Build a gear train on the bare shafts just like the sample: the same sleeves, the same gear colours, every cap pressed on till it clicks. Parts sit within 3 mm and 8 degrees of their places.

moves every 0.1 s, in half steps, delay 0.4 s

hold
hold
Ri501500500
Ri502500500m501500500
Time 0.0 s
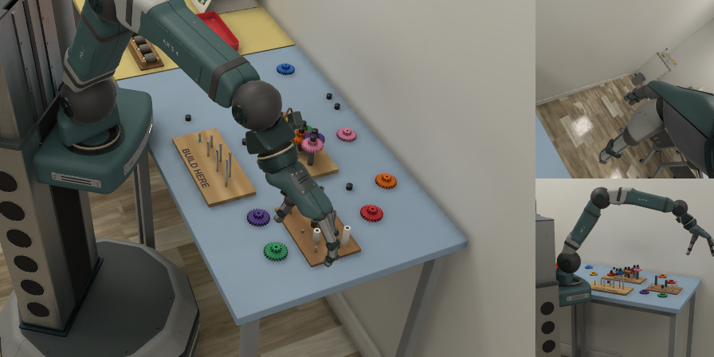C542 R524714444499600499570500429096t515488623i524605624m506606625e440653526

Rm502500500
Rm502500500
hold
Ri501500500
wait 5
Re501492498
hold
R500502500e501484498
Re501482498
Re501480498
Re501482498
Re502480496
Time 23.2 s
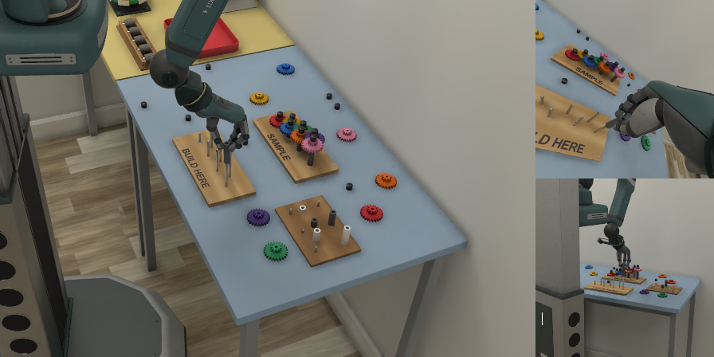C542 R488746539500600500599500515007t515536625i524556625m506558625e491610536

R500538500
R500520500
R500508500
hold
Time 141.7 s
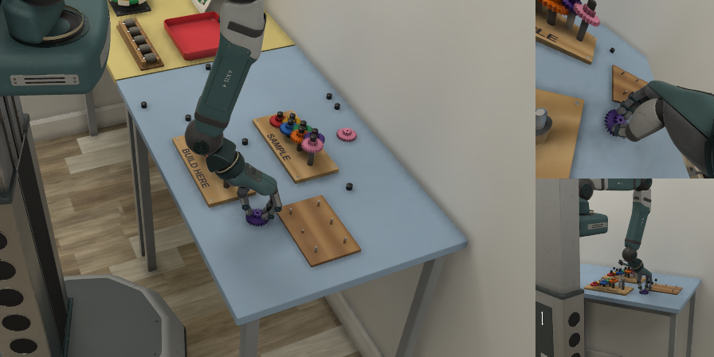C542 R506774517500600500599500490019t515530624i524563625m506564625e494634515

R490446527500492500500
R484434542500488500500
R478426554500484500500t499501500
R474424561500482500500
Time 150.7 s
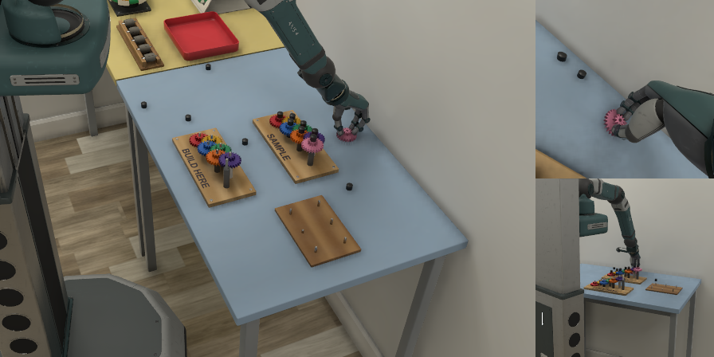C542 R563774593500600500592500540019t515528624i524563625m506562626e487652557

Rt501512497i499496499m500495498
Rt501512497i499494498m500494498
Rt501512497i499492498
hold
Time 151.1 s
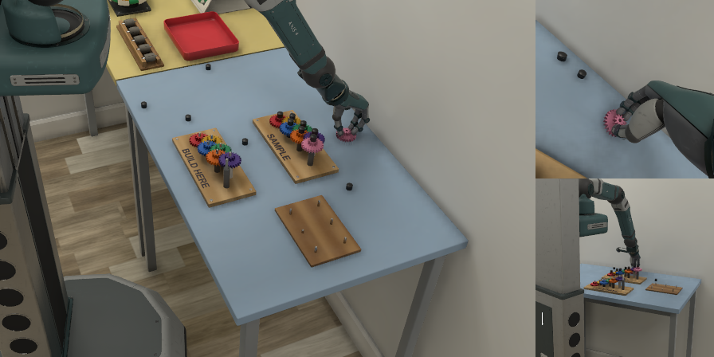C542 R562774593500600500592500540017t515529624i524562625m506561625e487652557

Rt501514496i498491497m500494498
Rt502514496
Ri498493498
Rt503514496
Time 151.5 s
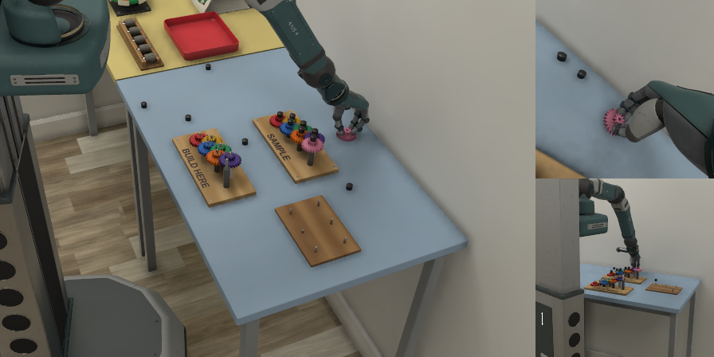C542 R563774593500600500592500540015t515531624i524562625m506559624e487652557

hold
hold
hold
hold
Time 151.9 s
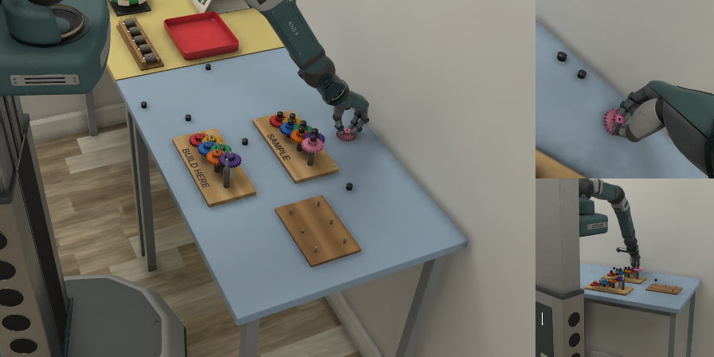C542 R563774593500600500592500540014t515531624i524562625m506558625e487652557

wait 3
R499492497
R497482494
R488462484500502500500
R476446473
R465430460500504500500
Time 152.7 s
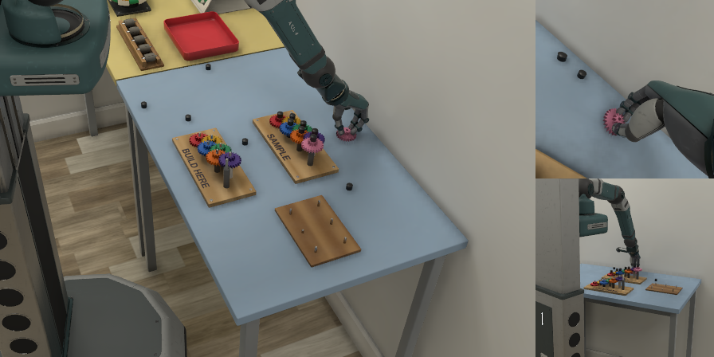C542 R562774593500600500592500540014t516531624i524562626m506558625e487652557

R454424450500506500500
R446422444499506502500t501512496
R441426441499506502500
R436440438499506502500m500497499
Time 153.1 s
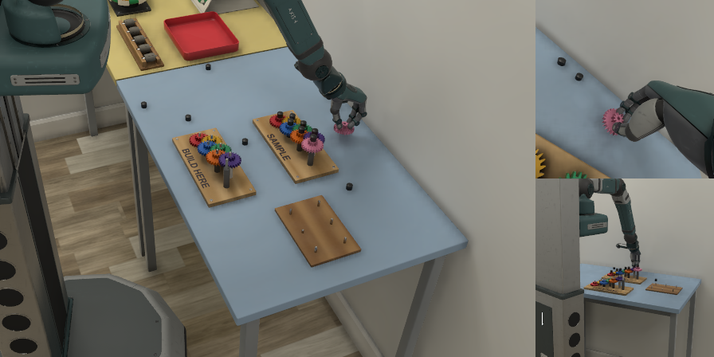C542 R559765589501600500592499538012t516533624i524563626m506556624e488642556

R429456434499508502500
R422476430499508502500
R417490430499508502500
R413498430499508502500
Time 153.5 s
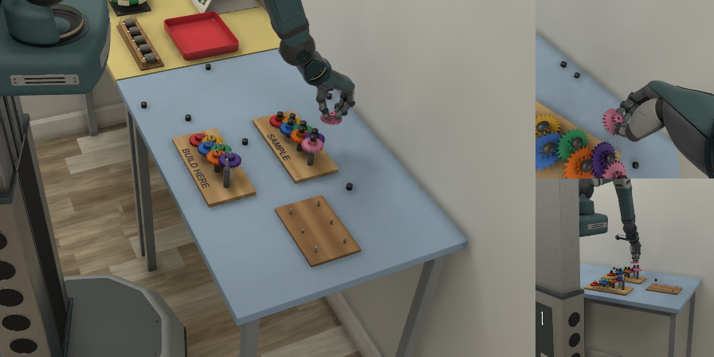C542 R548749578501600500594499534012t516533623i524563626m506556624e486620552

R410502431499510502500
R406504433499510502500
R404504437499510502500
R405504440500510500500
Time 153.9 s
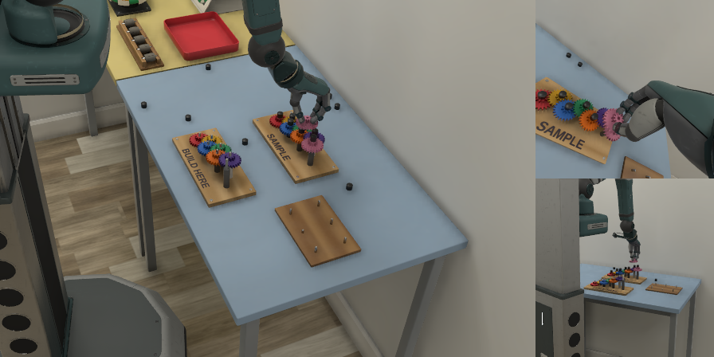C542 R531745564501600500596499529012t516533623i524563626m507557624e484608546

R405504444500510500500
R408506448499508502500
R416508454499508502500
R432512466499506502500
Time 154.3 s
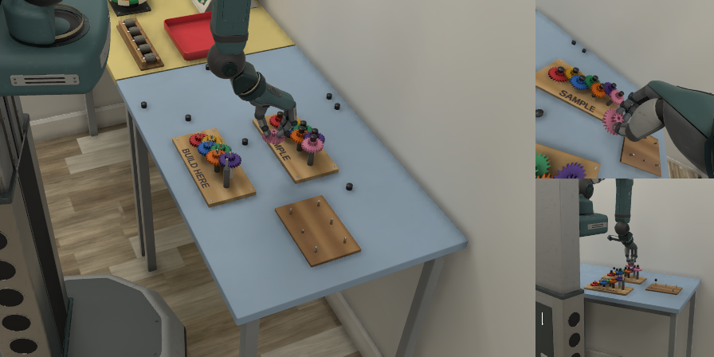C542 R512745551500600500598500522012t516533623i524563626m507557624e484605541

R453514477500504500500
R475512487
R489510494
hold
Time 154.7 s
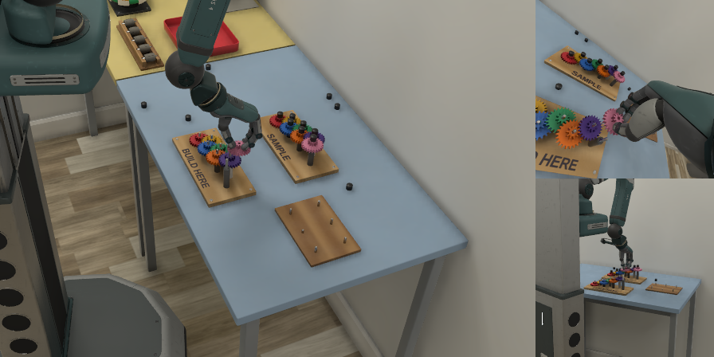C542 R493746541500600500599500516012t516533623i524563626m507557624e486607536

hold
hold
hold
hold
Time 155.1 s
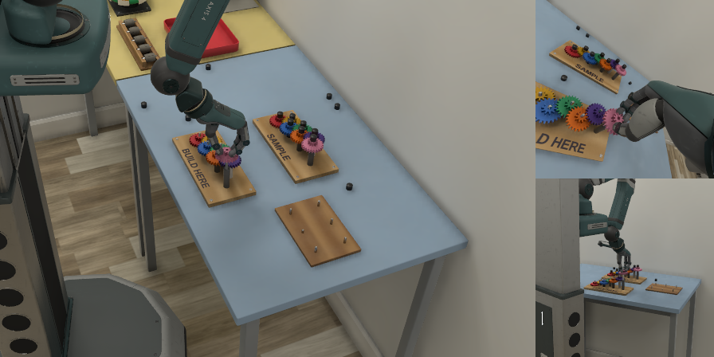C542 R488749538500600500599500515012t516533623i524563626m507557624e488612535

R501502498500502500500
R502506496
R501510498
R500512500
R500518500
R501522498
R501516498
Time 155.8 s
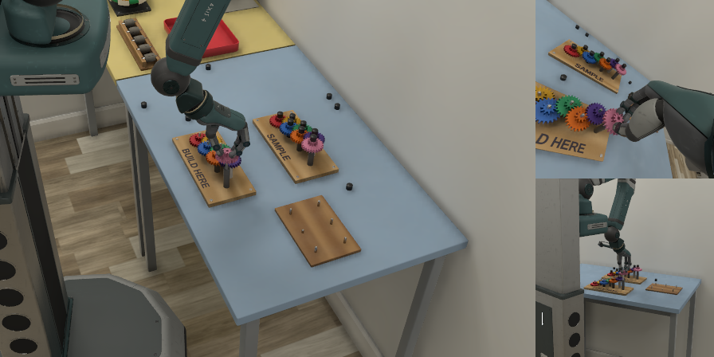C542 R489749538500600500599500514012t516533623i524563626m507557624e489613534

R500508500
hold
R500502500
hold
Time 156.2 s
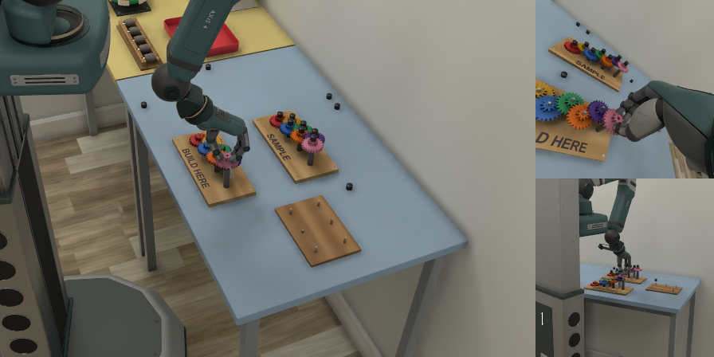C542 R489753538500600500599500514012t516533623i524563626m507557624e490617534

hold
hold
R500508500
R500514500
R502514501
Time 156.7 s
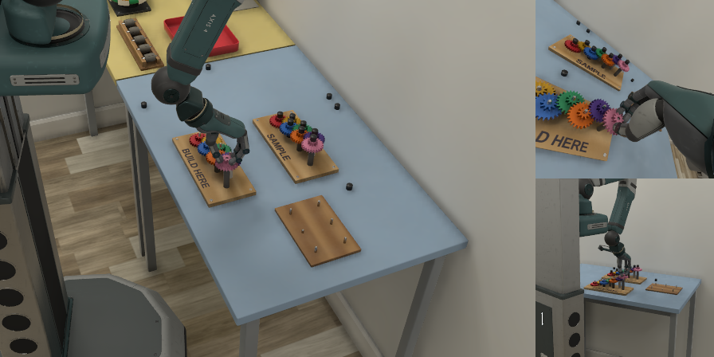C542 R489754538500600500599500514012t515533623i524563626m507557624e490618534

R502512501
R500508500
R500506500
hold
hold
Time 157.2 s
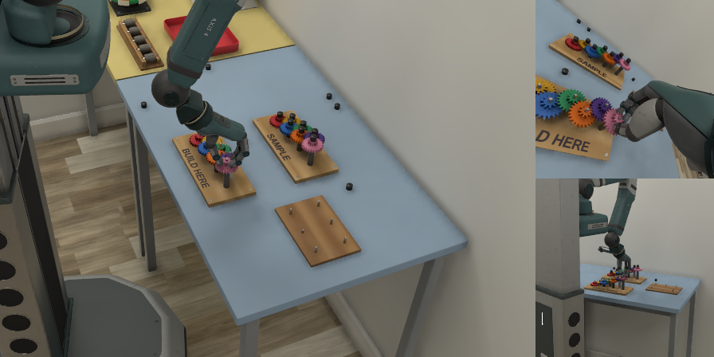C542 R489756538500600500599500514012t515532623i524563626m507557624e491621535

Rt501506498i499496499m500498499
R500500500t500499500i500499500m500499500
Rt500498500i500502500m500502500
Rt500498500i500503500m500503500
